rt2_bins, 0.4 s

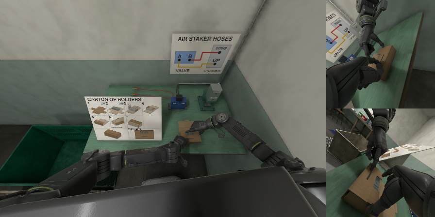R 396 -241 45, 3 23 -97, 13 97 23, 58, tips 13 -8 103, 13 89 104, 5 36 63, -8 34 56, -18 33 50. L 327 -147 39, 8 -7 -99, -72 68 -10, 0, tips 28 -66 79, 24 -92 102, 4 -34 54, -8 -32 49, -18 -32 46. Base. Camera 124 -11 740, 57 -7 -82, -12 -99 0

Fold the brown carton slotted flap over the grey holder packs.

0 128 129 127 128 128 128 76 128 128 128 128 128 128 128 128 128 128 128 128 128 128 128 128 128 128 128 128 128 255 128 128 128 128 128 128 128 128 128 128 128 128 128 128 128 128 128 128
